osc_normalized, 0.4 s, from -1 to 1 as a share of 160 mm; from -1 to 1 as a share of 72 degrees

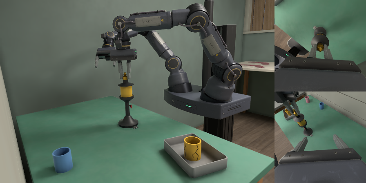R 554 -205 272, 43 63 -65, 82 -57 0, 92. L 552 30 236, 0 0 -100, 73 -68 0, 24. Base. Camera 940 815 375, -48 -84 -24, -86 51 -5

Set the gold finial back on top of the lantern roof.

[0.000, 0.000, 0.000, 0.000, 0.000, 0.000, -0.67, -0.004, 0.001, -0.001, -0.001, 0.000, -0.623, 0.66, 0.000, 0.000, 0.000]
